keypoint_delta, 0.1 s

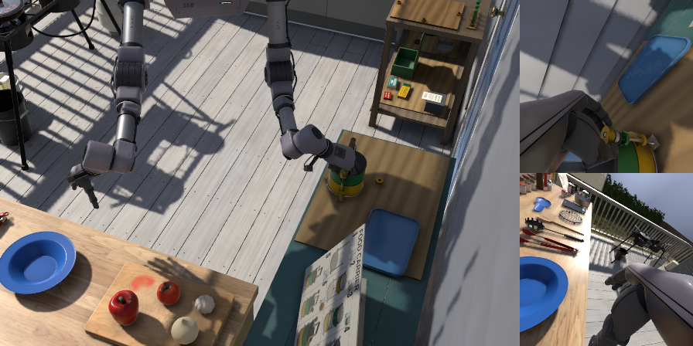R -506 1239 1134, -1 99 -13, -64 9 76, 96, tips 15 -12 123, 26 105 124, 5 106 125, -16 106 122, -40 102 103. L 290 1352 1344, 17 91 37, -95 7 29, 28, tips 15 -27 124, 22 -70 125, 5 -69 125, -11 -40 64, -27 -38 57. Base. Camera 1500, 0 71 70, 100 -1 0

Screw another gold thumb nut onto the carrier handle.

R500500500501500499501500499t500500500i500500500r500500500 L522497493464500491453501530t500497500i500501499m500503500r500500502l500500502 B500500500
